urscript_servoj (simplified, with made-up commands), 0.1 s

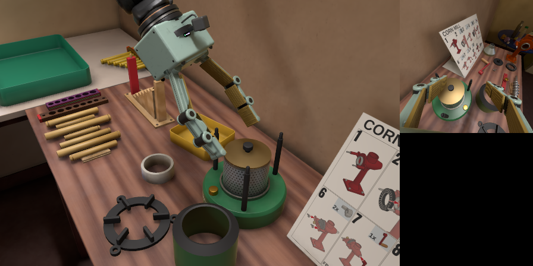R joints 12 42 109 -88 35 -46, 836 -364 1002, 26 -63 -73, -92 -38 0, 122. Torso joints 155. Camera 480 -800 1397, 44 69 -58, 84 -54 0
servoj([0.2062, 0.7287, 1.9049, -1.5334, 0.6035, -0.7961])
rq_move(79)
set_torso([0.155])

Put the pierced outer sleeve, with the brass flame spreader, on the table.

servoj([0.1638, 0.7622, 1.8185, -1.4092, 0.6466, -0.8737])
rq_move(81)
